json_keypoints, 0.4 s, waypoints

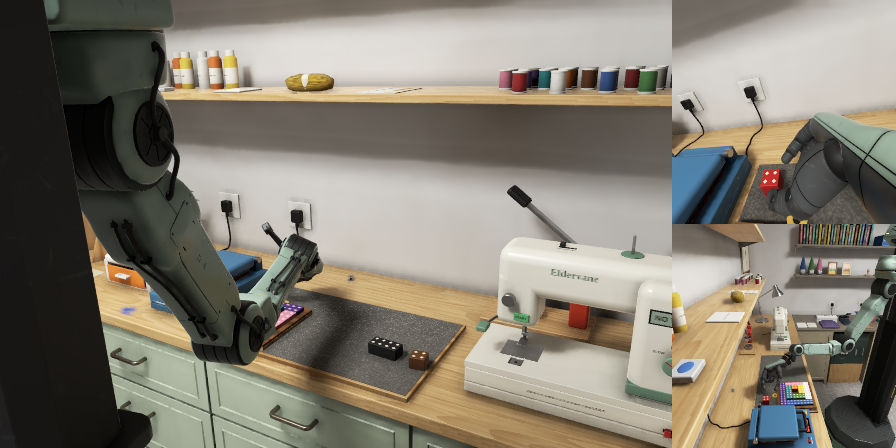R 827 152 86, 30 69 -66, 93 -38 2, 26, tips 19 25 149, 19 88 150, 8 53 90, -13 48 80. Base. Camera -400 -419 632, 90 31 -29, 31 -95 -4
{"arm": {"points": [791.0, 69.7, 165.6, 805.0, 161.2, 85.9, 848.1, 143.7, 86.8], "thumb": [19.1, 24.5, 148.6], "index": [19.3, 87.6, 149.7], "middle": [8.4, 52.7, 89.7], "ring": [-13.4, 48.5, 79.7]}, "base": [0.0, 0.0, 0.000]}

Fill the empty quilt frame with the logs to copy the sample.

{"arm": {"points": [830.5, 64.3, 156.3, 825.7, 158.3, 78.3, 871.3, 149.8, 79.0], "thumb": [19.2, 24.0, 148.6], "index": [19.3, 87.6, 149.6], "middle": [8.3, 52.8, 89.9], "ring": [-13.3, 48.2, 79.2]}}
